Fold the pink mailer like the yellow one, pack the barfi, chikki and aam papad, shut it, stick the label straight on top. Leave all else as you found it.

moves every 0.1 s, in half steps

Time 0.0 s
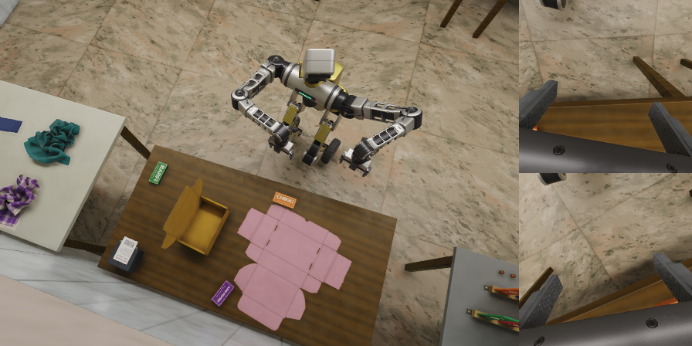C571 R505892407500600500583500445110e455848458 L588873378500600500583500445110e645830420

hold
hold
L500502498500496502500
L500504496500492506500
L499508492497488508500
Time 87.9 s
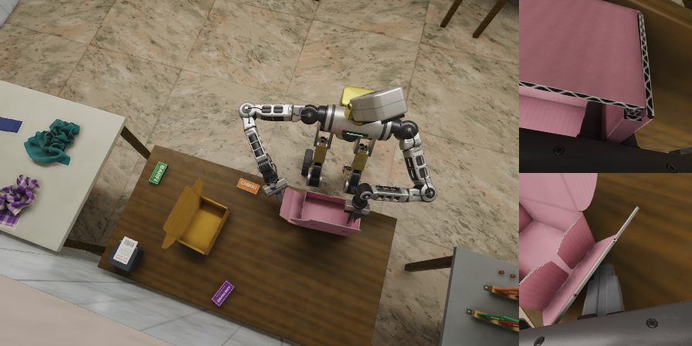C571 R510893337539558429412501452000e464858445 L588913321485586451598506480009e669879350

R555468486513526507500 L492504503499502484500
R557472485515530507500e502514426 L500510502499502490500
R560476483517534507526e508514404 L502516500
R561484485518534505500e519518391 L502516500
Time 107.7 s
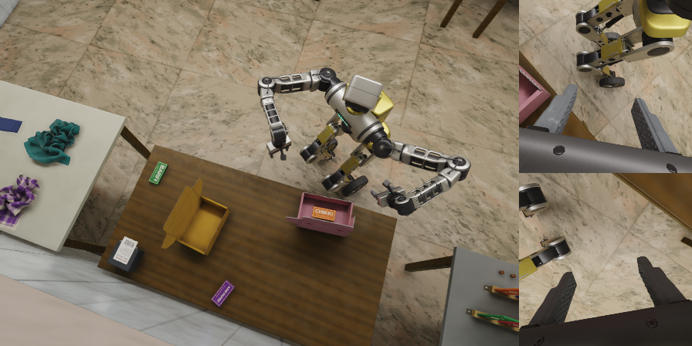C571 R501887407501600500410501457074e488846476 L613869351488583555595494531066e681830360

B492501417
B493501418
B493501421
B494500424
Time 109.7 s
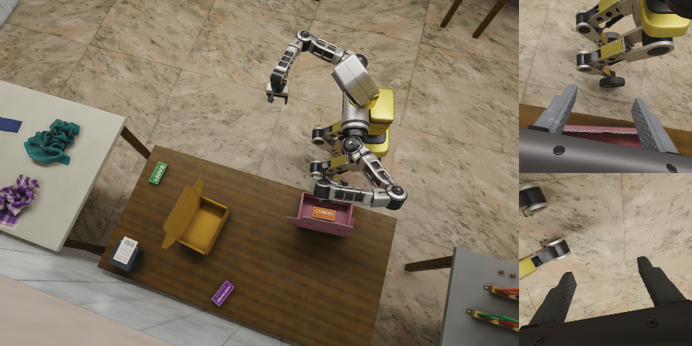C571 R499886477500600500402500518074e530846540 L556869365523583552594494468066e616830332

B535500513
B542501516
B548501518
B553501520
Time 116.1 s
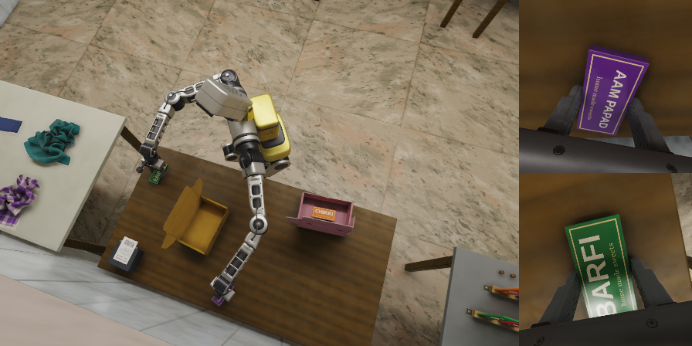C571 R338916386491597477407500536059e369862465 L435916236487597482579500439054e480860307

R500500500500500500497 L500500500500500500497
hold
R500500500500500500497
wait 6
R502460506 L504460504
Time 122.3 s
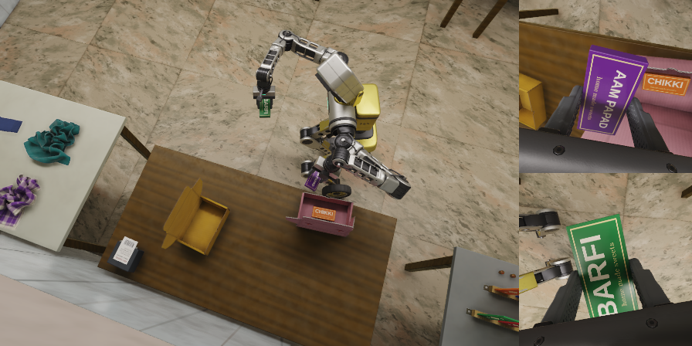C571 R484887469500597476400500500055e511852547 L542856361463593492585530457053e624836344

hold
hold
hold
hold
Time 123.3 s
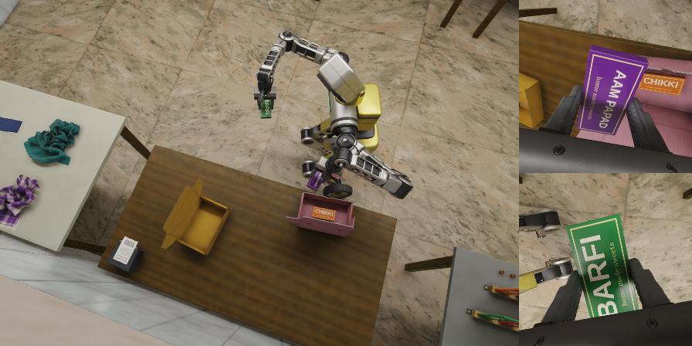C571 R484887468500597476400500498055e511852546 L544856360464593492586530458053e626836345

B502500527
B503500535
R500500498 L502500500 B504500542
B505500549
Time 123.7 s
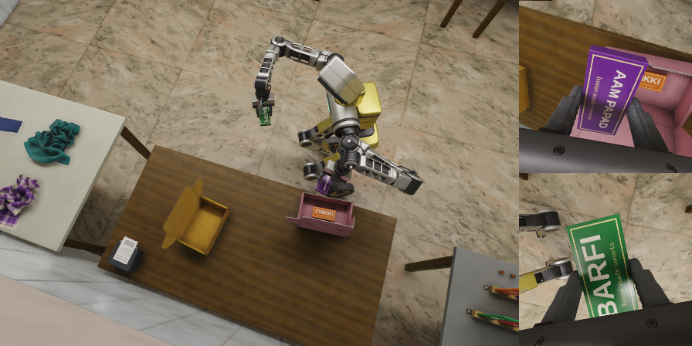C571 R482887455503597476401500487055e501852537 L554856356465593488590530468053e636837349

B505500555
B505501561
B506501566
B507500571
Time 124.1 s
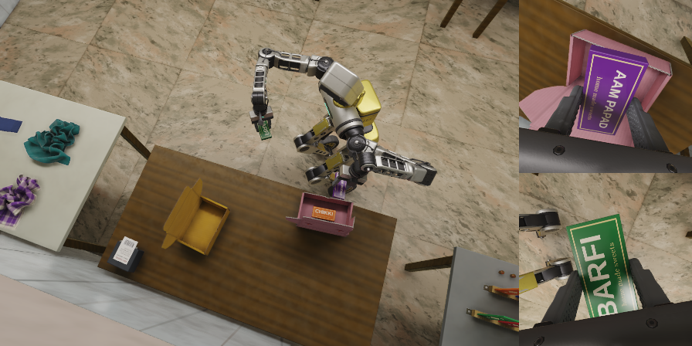C571 R482887434508597477405500468055e486852519 L571856350468593481594530486053e652837358

L500498498 B507500575
L502498500 B507500578
R500498498 B507501581
B508501583
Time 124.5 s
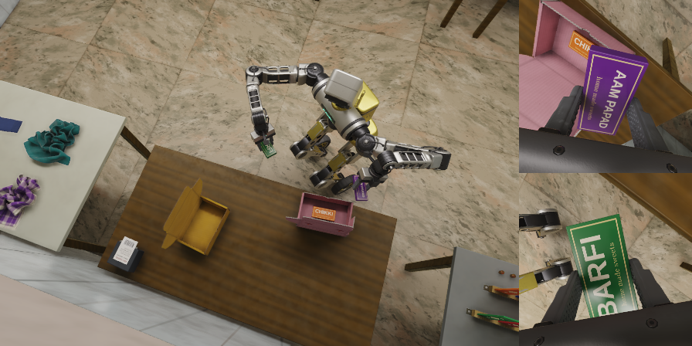C571 R487887409513597479415500447055e470852493 L594856348473593474595530508053e669837375

B508501584
B508500585
B508500585
B508501583
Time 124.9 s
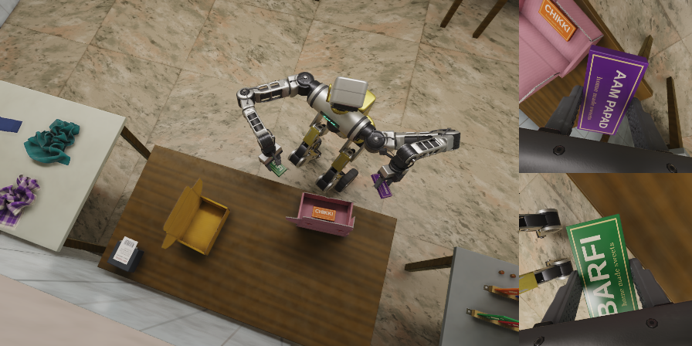C571 R498887384518597483431500427055e461852461 L617856352480593468590530532053e684837397

B507501581
B507501579
B507500577
B507500573
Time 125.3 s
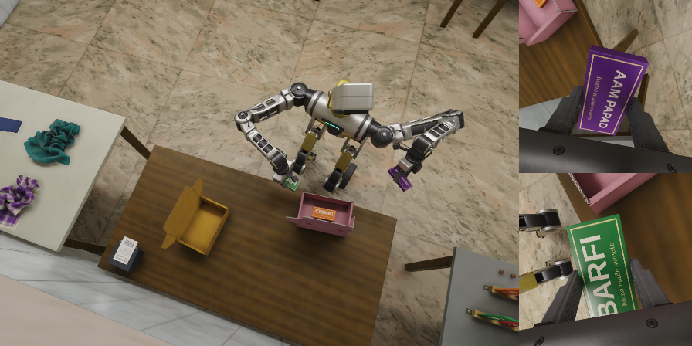C571 R514887364521597488450500413055e461852430 L637856361488593465580530552053e692837421

B506500568
L500500500 B506501563
B505501558
B505500552
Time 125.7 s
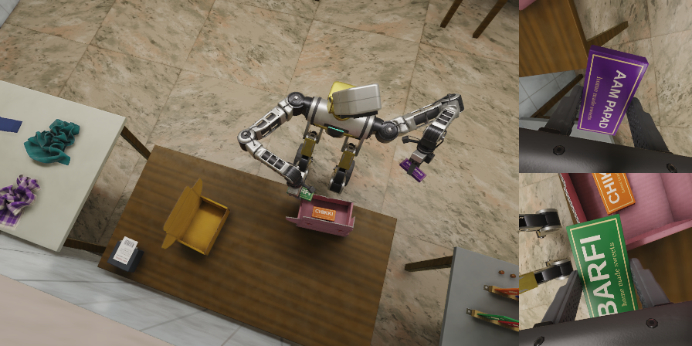C571 R530887351523597492467500406055e465852405 L651856371495593463569530566053e694837440

R500500502 B504500545
R498500502 B503500537
L500500498 B503500530
B502500523
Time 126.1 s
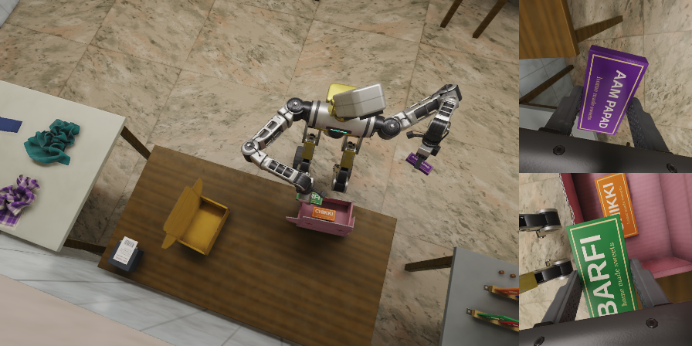C571 R540887346523597494477500403055e470852391 L658856377499593463562530573053e693837452

B501500515
R498500500 L498500500 B501500507
hold
R498500500
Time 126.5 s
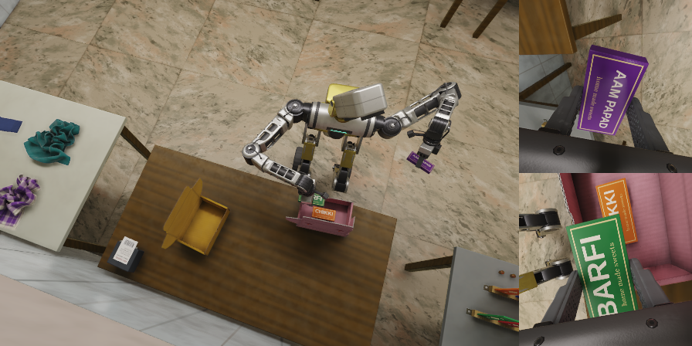C571 R541887344524597495479500402055e471852388 L659856378500593463560530574053e693836455

hold
hold
hold
R532516476 L486514475507494511500
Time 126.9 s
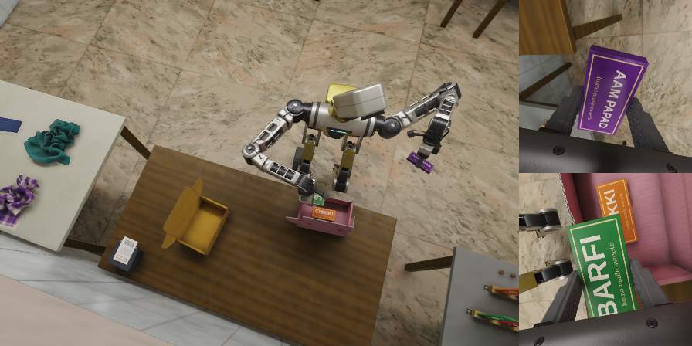C571 R542887344524597495479500402055e471852388 L659856378499593463560530574053e693836455

R564534453500498500500 L470532447516488521500
R579546442 L465542433520486524500
R570544447 L463538437518486524500
R545548467 L463536439518486526500
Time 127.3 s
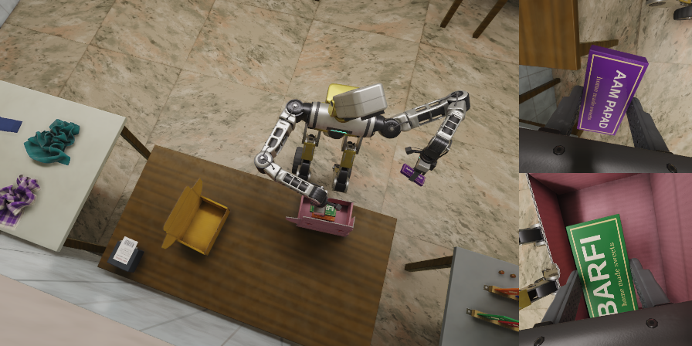C571 R557896333524597495480500402055e485855378 L651865365486596476546528584053e697830439

R517556487 L463536437518486526500
R500560498 L463536435518486526500
R498556502 L463534437518486526500
R500544500 L463534437518486526500
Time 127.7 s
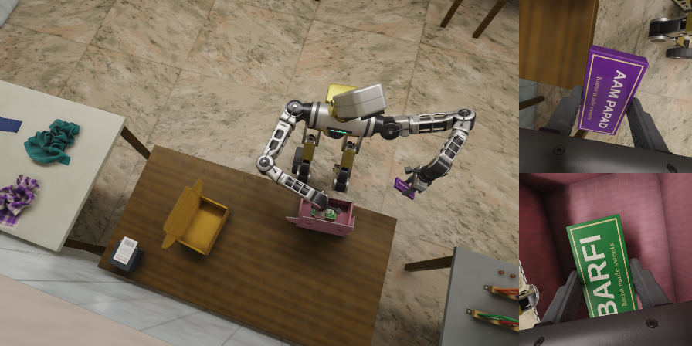C571 R558909333524597495480500402055e487861378 L643873351469594488532523592053e701833419

R500530500 L465532437518486524500e506582398
R500516500 L470528447515488519500e502612406
L477524458511490517500e485640415
R498500502500498500517 L479520462511492515500
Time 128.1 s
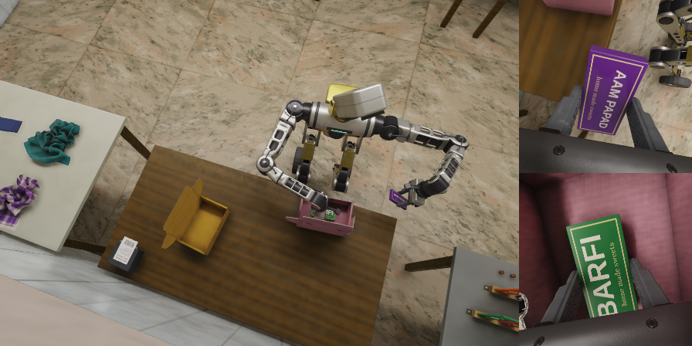C571 R558912333524597495480500402055e487863378 L638878340457590495521516596053e700855399

L476524454513490517500
R500498500500500500500 L466526443514488521500
L471524456513490517500
L486512479
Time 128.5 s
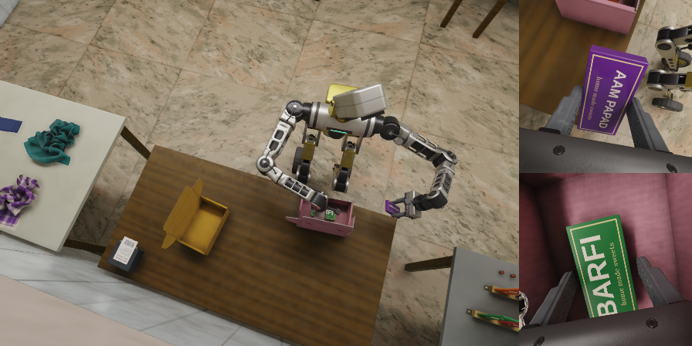C571 R558912333524597495480500402072e487863378 L632884331446584500513508599053e693871387

hold
L500500500500500500500
hold
hold
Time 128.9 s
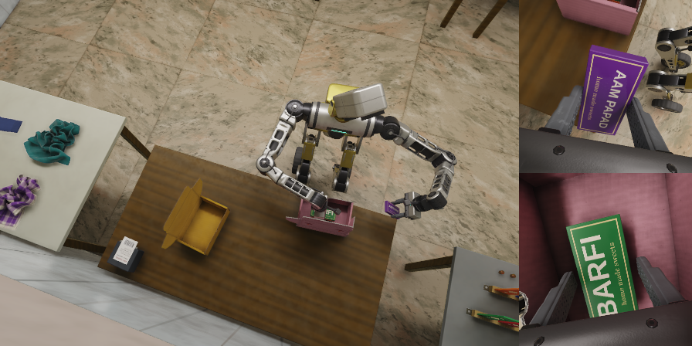C571 R558912333524597495480500402072e487863378 L632884331446584500513508599053e693871386

R500482502500500496500 L475500508498502494500
R500454504499500488500 L438502517499504482500
R500436506497500484500 L414504521498504474500e455508434
R502430506495500482500 L408504523498504474500e451488430
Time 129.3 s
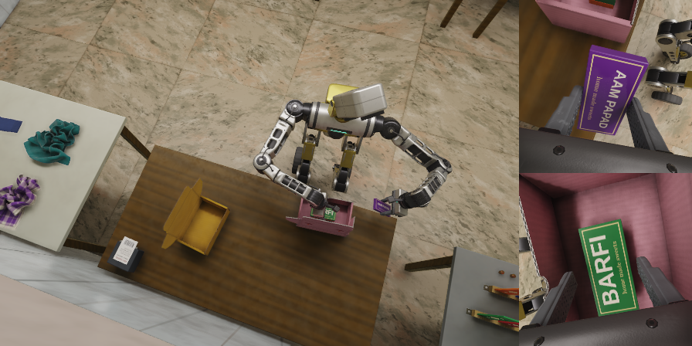C571 R558902334532595494480500402072e484861380 L619885334458591500516507598053e687873378

R479438510495500482500 L410504523498504474500e451472432
R443452515496500478500 L408504523498504474500e438462427
R416470521498500476500 L406506521498504474500e432458428
R410482523498500476500 L406510519500504476500e421450431
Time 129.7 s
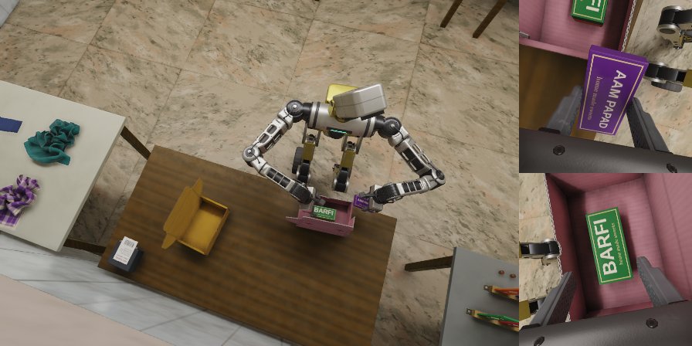C571 R545893337547588491480501402072e471861389 L599886339477597500521505598053e674866363

R410490521496500476500 L409510515500502476500e415442437
R406496521496500476500 L409510515500502476500e408434444
R406500523496500478500 L409510515498502478500e403430456
R408500523496500478500 L409510515498502478500e392434465
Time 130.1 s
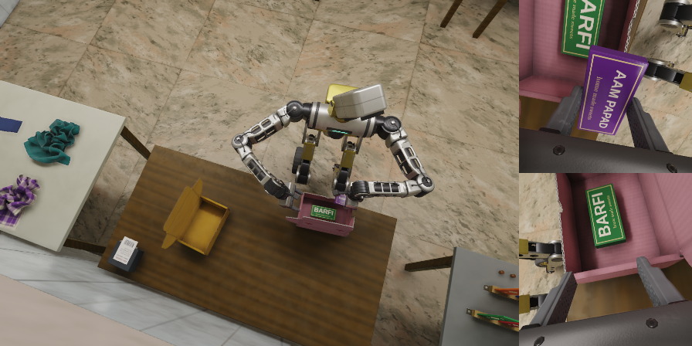C571 R525892342561578488480501402072e457865407 L579888342495600500523502597053e654852351

R408498521496500476500 L414516501498502476500e384444475
R406496517496500476497 L419522479496500474500e379458484
R424480492496500476500 L427530460494500473500e378474494
R452458454496500476497 L432534448494502471500
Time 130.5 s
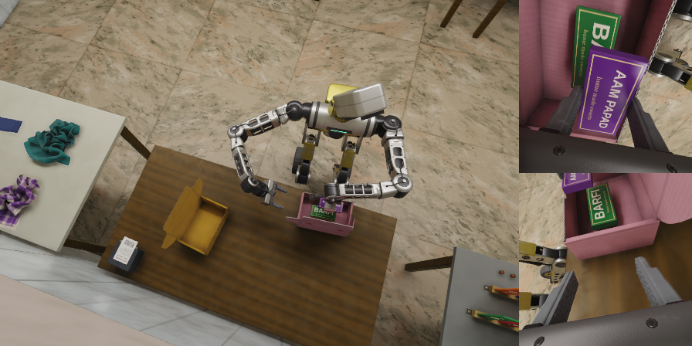C571 R508888342575565485480501402066e451867420 L562894337515599497523500597053e629843347

R472442429496500476500 L451546456496502480500
R474434424496500476497 L478562480497500492500
R474434424496500476500 L498562496
R474436422496500476497 L502546500
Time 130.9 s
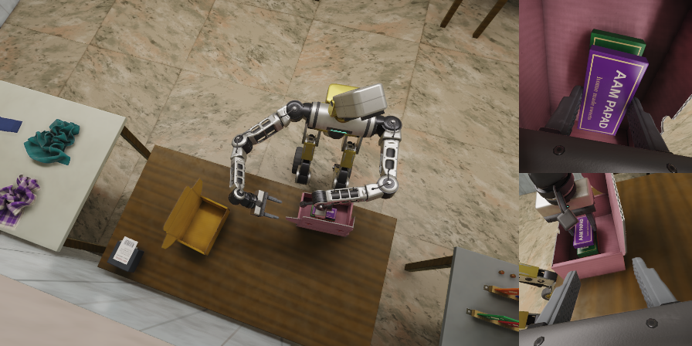C571 R502875326586549484481502402060e457866407 L558905333522597495523500597053e616847348

R481454442497502482500 L502524500
R492478473499502492497 L500508500500500500517
hold
R500500500500500500497 L500500500
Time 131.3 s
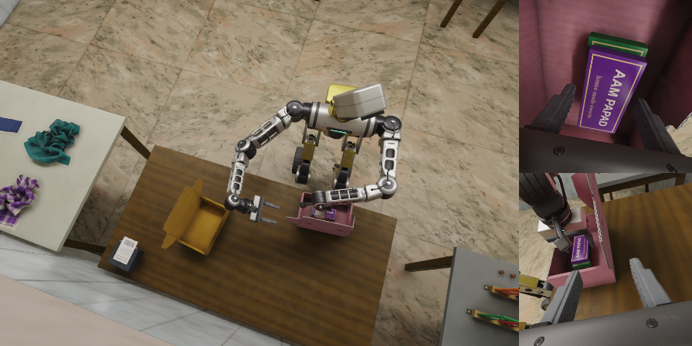C571 R500870321588544483480502402054e462864399 L558907333522597495523500597070e616849347

R500502500
R500502500500500500497
hold
R498500500500500500497
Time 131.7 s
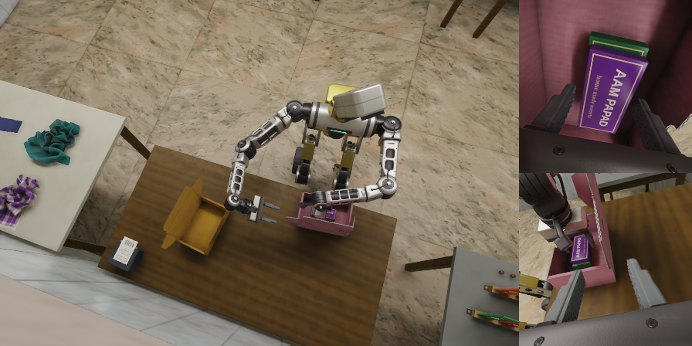C571 R500870321588544483481502402048e462864399 L558907333522597495523500597070e617849347

hold
R500500500500500500497
hold
R500500500500500500497
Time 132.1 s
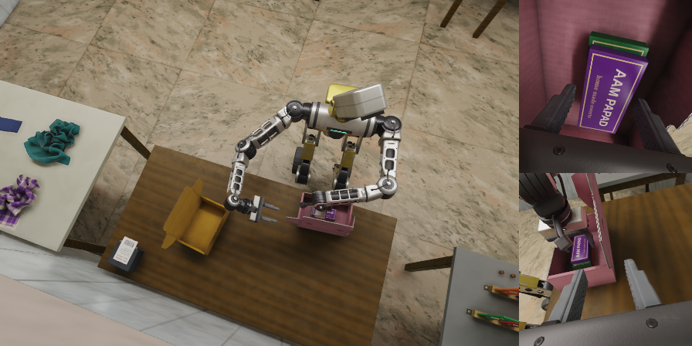C571 R500870321588544483481502402042e462864399 L558907333522597495523500597070e617849347

hold
R500500500500500500497
hold
R500500500500500500494 L500482502501500508500
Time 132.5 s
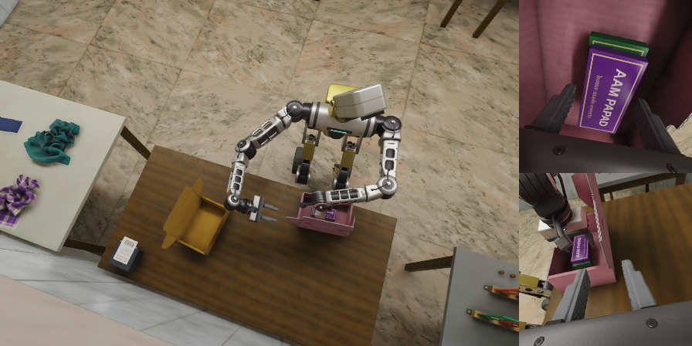C571 R500870321588544483481502402033e462864399 L558907333522597495523500597070e617849347

L501444508504500520500
L519426518508500531500e579470496
L550442532509500535500
L573466536509498535500
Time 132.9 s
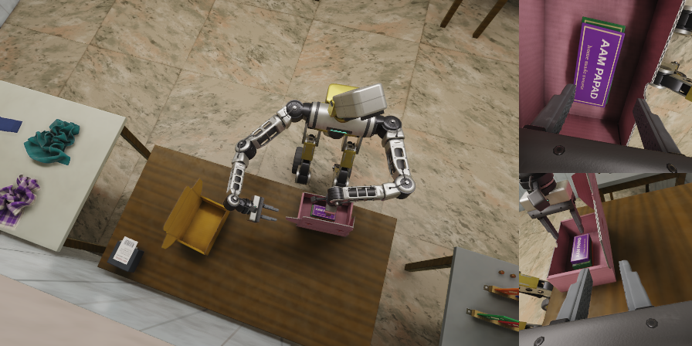C571 R500870321589543483481502402033e462864399 L562895336503600499523500597070e632845347

L584478529509498535500
L589486515509498535500
L592494499509500535500
L595498488509500533500
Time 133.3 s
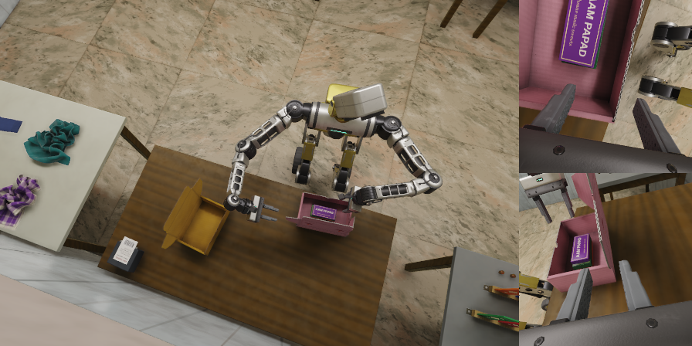C571 R500870321588544483481502402033e462864399 L584892339474596506522500598070e663851354

L596500484509498533500
L596500484509498533500
L596500484507500535500
L576492474507500535500
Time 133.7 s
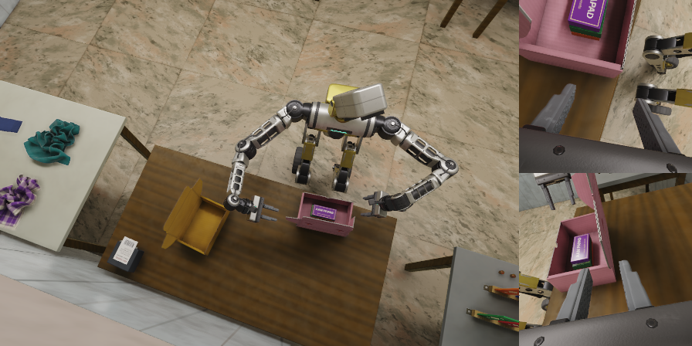C571 R500870321588544483481502402033e462864399 L604891336450586511521500598070e685857372

L536476455509498535500
L497462438509498535478e489504487
L476454428509500535500e471504466
L468450423507500535500e460504455
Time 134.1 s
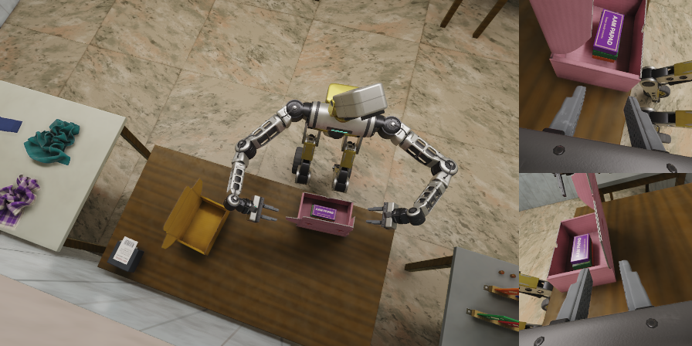C571 R500870321588544483481502402033e462864399 L603883322429569516521499598048e685858372

L464450421507498535500
L464448421507498535500
L464446421509498537500
L471458435508498531500
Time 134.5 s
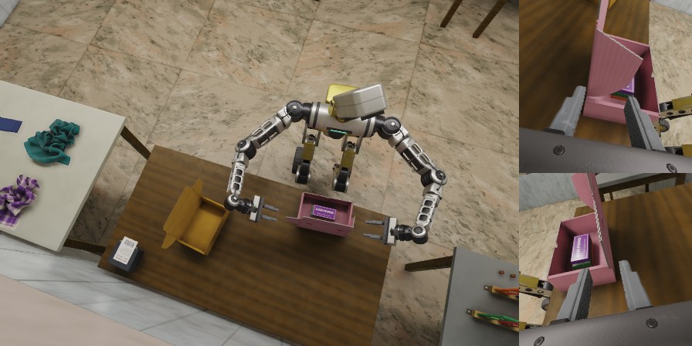C571 R500870321588544483481502402033e462864399 L596872305414547519520498598048e673860361

L487480467
L499494492
hold
hold
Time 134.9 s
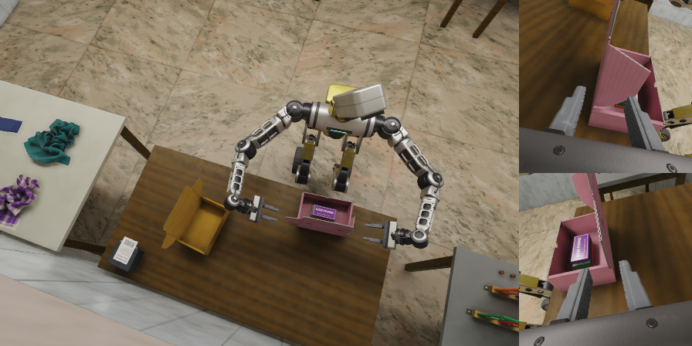C571 R500870321588544483481502402033e462864399 L595870303412544519520498598048e669861358

R520504498498502500500 L480504502498500500500
R543506495 L463508505498502502500
R569506489498502502500 L469506506
R585502485
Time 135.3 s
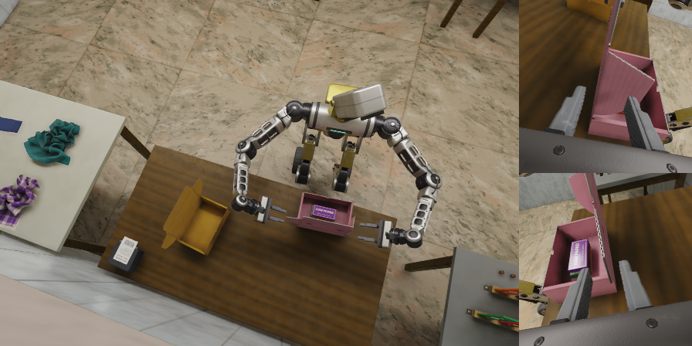C571 R511871319588544482479501402033e462866399 L589871304412543519521499598048e668862357

R561500489
R520500496
hold
hold
R500498500500500498466
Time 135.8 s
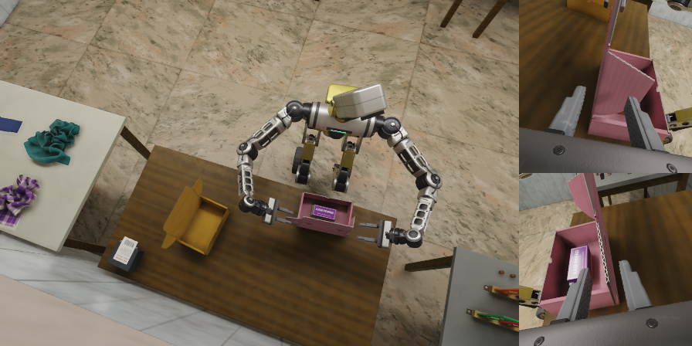C571 R516871318588544482479501402033e464867397 L590871304412543519521499598048e668862357

hold
R500500500500500500500
hold
hold
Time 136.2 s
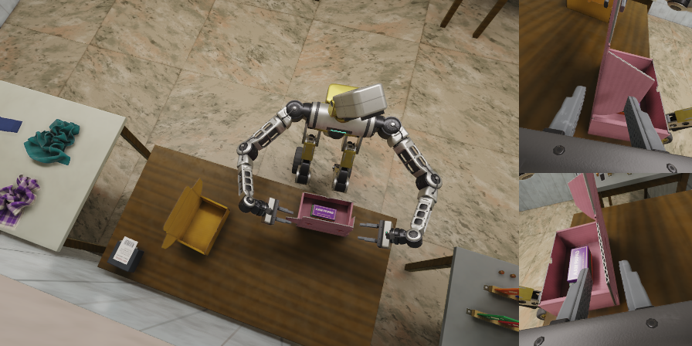C571 R516871318588544482479501402032e464867397 L590871304412543519521499598048e668862357

hold
hold
hold
L492500501
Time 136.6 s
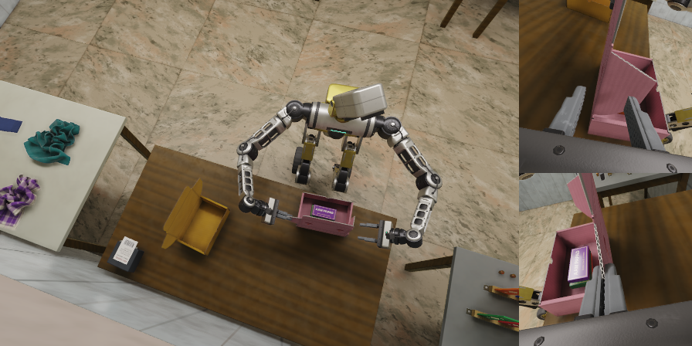C571 R516871318588544482479501402002e464867397 L589871304412543519521499598048e668862358

L455500508
L416502517
L420502520
L445500512498500500484e483494491
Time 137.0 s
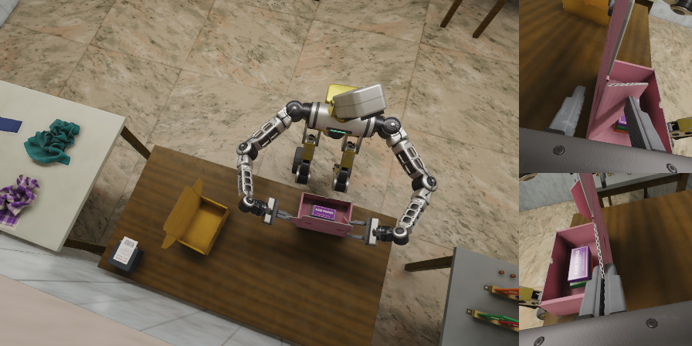C571 R516871318588544482479501402002e464867397 L575871307412544519521499598047e664863355

L466498497
L475498486500500500487
L487500493
L496500504
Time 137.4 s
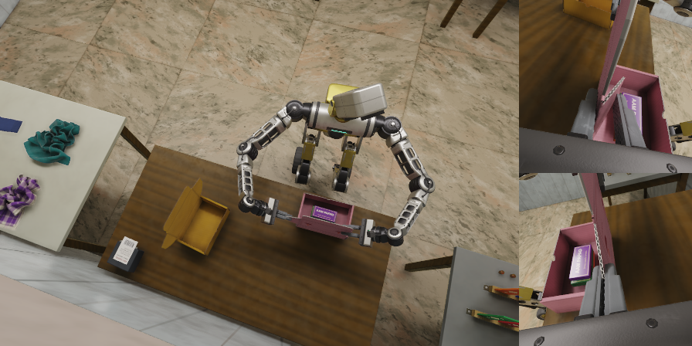C571 R516871318588544481479501402002e464867398 L571871306412544519521499598020e660861353

hold
hold
hold
L500500500500500500490
L500500500500500500490
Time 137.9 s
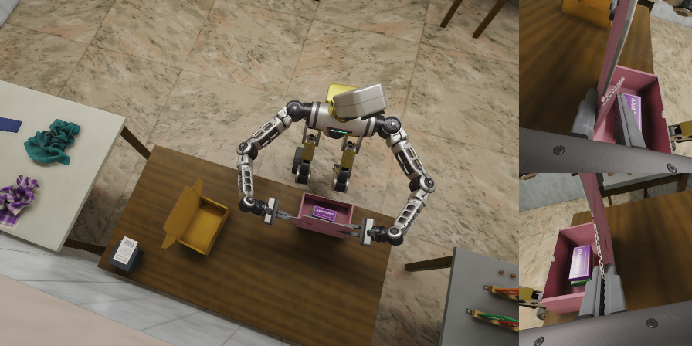C571 R516871318588544482479501402002e464867398 L571871306412544519521499598020e660862354

L498500500500500500494
L498500500500498500495
L498500500500498500500
hold
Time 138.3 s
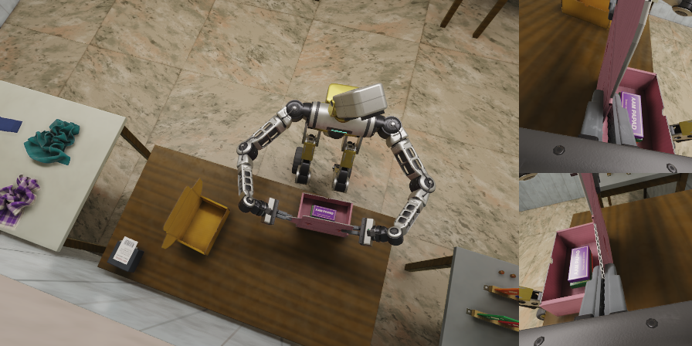C571 R516871318588544481479501402002e464867398 L571871307412544520522499598008e660862353

R502500500
hold
hold
R502500500500500500514
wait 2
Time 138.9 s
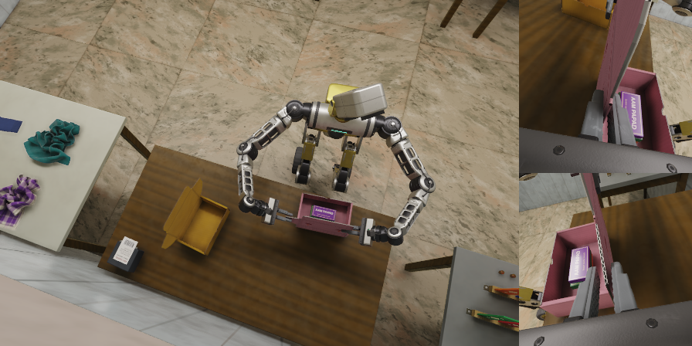C571 R516871318588544481479501402016e464867397 L571871307412544520522499598007e660862353

hold
R475500506500500500518
R435500515
R426500516492500501500 L502502506494500502500
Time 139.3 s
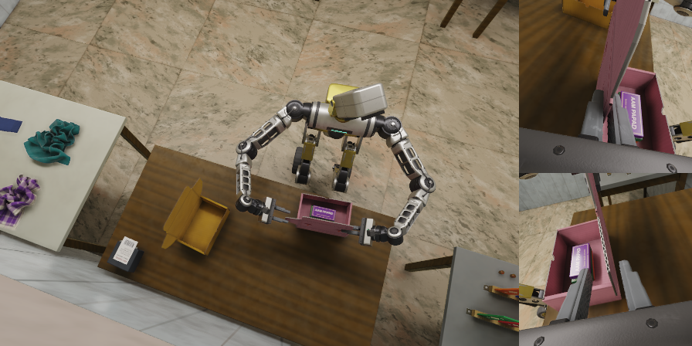C571 R510871319588544481479501402034e462866399 L571871307412544519521499598007e660862354

R459500513482500505500 L505504516482500505500
R491498509473498506466 L506506527471500506500
R501498508469500508500 L508508529469500506500
R499498508467500507500e479506534 L508508529467500507500
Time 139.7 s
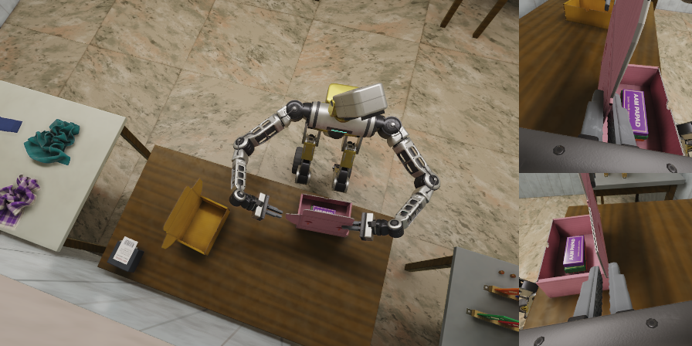C571 R505871322586543474480483404000e459868405 L572872311411543511521517596007e668864358

R499496508467500507500 L508508529467500507500
R520498504476500504500 L504506522475500506500
R555500492 L501504512
R565502491498500500540
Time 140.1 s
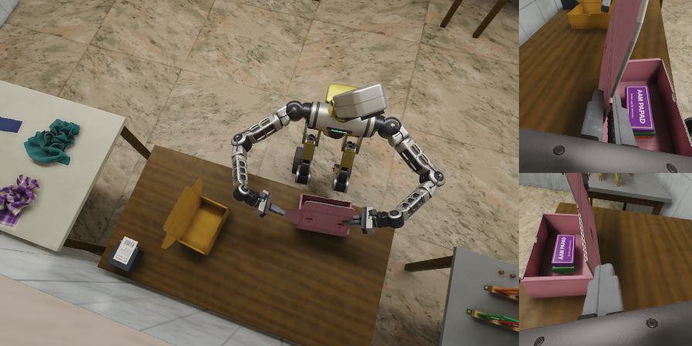C571 R510870322585541466480466408000e457869409 L573873316409541504519534592007e674866362

R546504504500500500540
R532510523500500500540 L500500500
R541518537502500500513
R560518531502498500508
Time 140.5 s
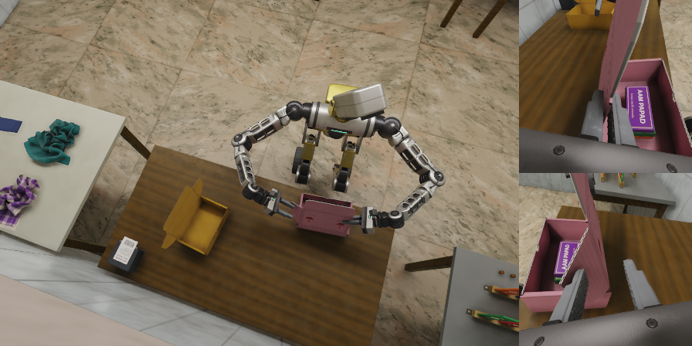C571 R519872326585541466480466408043e456871411 L573873316409541505520534592007e674866362

R571512510
R569506493
R557504489500500500500
R539498487500502500484
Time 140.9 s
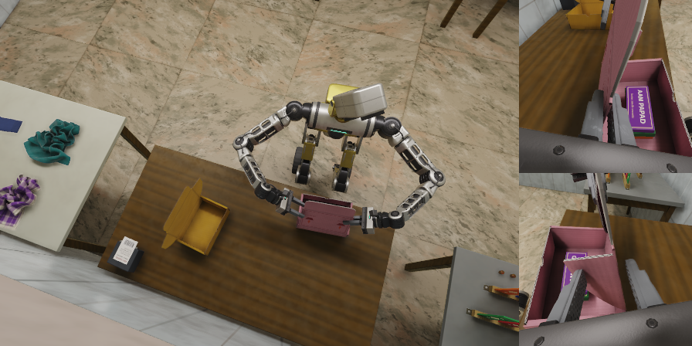C571 R532874326585541467481466408048e458872407 L573873316409541504520534592007e674866362

R524494480 L498500502498500500500
R514494481500500500478
R508498495
hold
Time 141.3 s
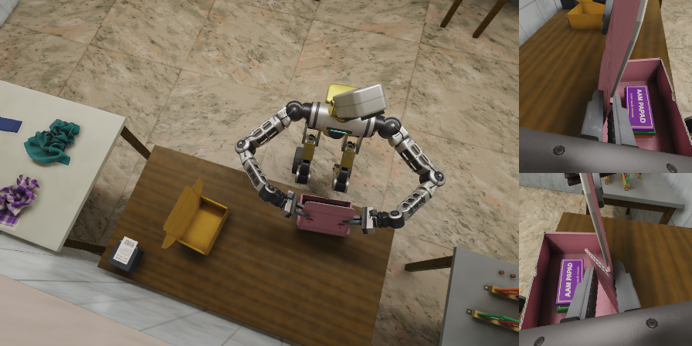C571 R536873323585542467481466408020e460872404 L573873316409541504520534592007e674866362

R502502504
hold
R502502502500500500490
R502502500500500500490
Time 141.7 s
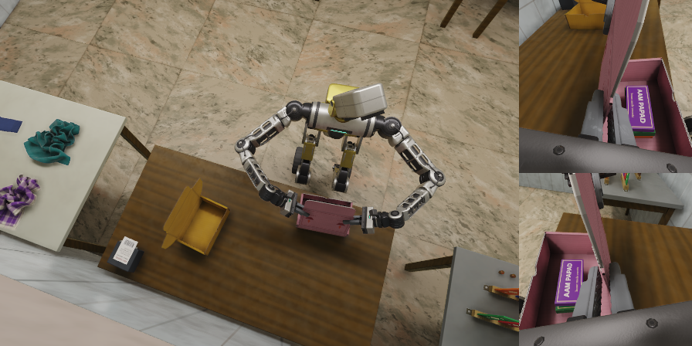C571 R536872323585541467481466408011e460872404 L573873316409541505520534592007e674866362

R502504500500500500494
R502504502500500500495
hold
hold
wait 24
